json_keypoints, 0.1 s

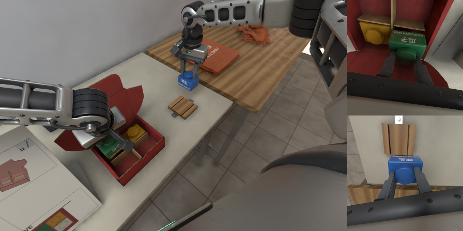R 540 -312 146, 0 0 -100, 80 60 0, 39. L 410 43 117, 32 10 -94, -29 96 0, 39. Base. Head -26 52. Camera 108 -33 530, 55 -27 -79, -44 -90 0
{"right": {"points": [540.7, -311.4, 265.5, 517.0, -329.2, 145.6, 563.9, -293.9, 145.4]}, "left": {"points": [371.1, 31.6, 229.7, 401.3, 71.6, 116.8, 418.0, 15.4, 116.6]}, "base": [0.0, 0.0, 0.000], "head": [-0.454, 0.906]}

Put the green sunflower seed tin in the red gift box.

{"right": {"points": [540.6, -311.4, 266.0, 532.3, -317.7, 146.1, 548.4, -305.6, 146.0]}, "left": {"points": [372.5, 32.5, 202.9, 404.3, 67.6, 90.0, 418.1, 21.0, 89.9]}}
